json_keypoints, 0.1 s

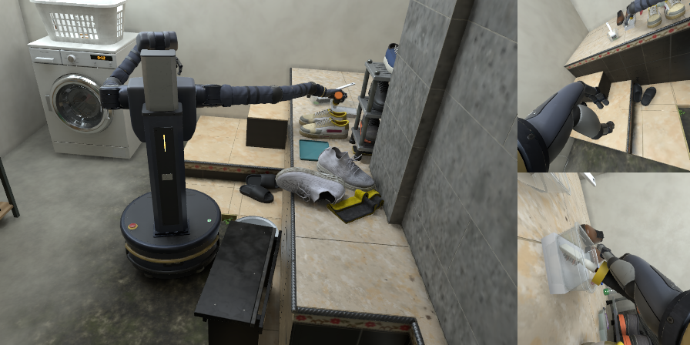R 279 -1003 746, -45 -59 -67, 42 -81 42, 0, tips 65 96 79, 22 51 88, 5 47 83, -12 44 78, -29 46 70. L 543 -54 856, -10 -18 -98, -26 95 -14, 34, tips 15 -22 124, 24 -71 126, 7 -71 125, -10 -40 66, -21 -39 60. Base. Camera -1680 -69 1564, 83 -19 -53, -19 -98 6
{"right": {"points": [333.5, -932.5, 826.8, 275.3, -994.7, 741.6, 283.7, -1010.8, 750.0], "thumb": [65.0, 96.3, 79.4], "index": [21.8, 50.6, 88.2], "middle": [5.1, 47.1, 83.0], "ring": [-11.6, 44.3, 77.7], "little": [-29.2, 46.2, 69.9]}, "left": {"points": [555.1, -33.4, 973.0, 535.8, -28.6, 851.6, 550.1, -80.4, 859.4], "thumb": [15.0, -22.0, 124.4], "index": [23.6, -71.2, 125.6], "middle": [6.7, -71.4, 125.5], "ring": [-10.0, -40.3, 66.2], "little": [-21.1, -38.9, 59.8]}, "base": [0.0, 0.0, 0.000]}

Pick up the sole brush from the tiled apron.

{"right": {"points": [334.4, -932.7, 821.0, 276.3, -994.8, 735.7, 284.7, -1010.9, 744.1], "thumb": [64.1, 95.4, 80.0], "index": [21.8, 48.9, 84.2], "middle": [5.1, 46.4, 77.3], "ring": [-11.6, 44.0, 73.4], "little": [-29.3, 46.5, 68.7]}, "left": {"points": [555.1, -32.9, 973.1, 535.8, -28.2, 851.6, 550.1, -80.0, 859.5], "thumb": [15.1, -22.7, 124.5], "index": [23.5, -70.7, 125.7], "ring": [-10.0, -40.4, 65.7], "little": [-20.9, -39.3, 59.6]}}
